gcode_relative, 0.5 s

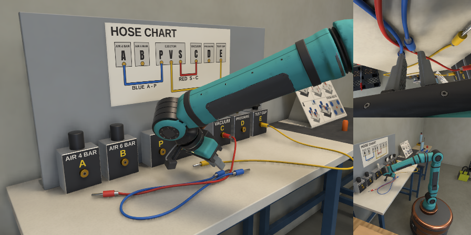R 573 97 43, -1 -71 -70, 100 0 -1, 20. Camera 50 640 350, 77 -59 -22, -61 -79 -2

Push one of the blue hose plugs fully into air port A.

G91 G1 X5.8 Y-2.1 Z-10.7 A0.0 B0.0 C0.3 S19.6
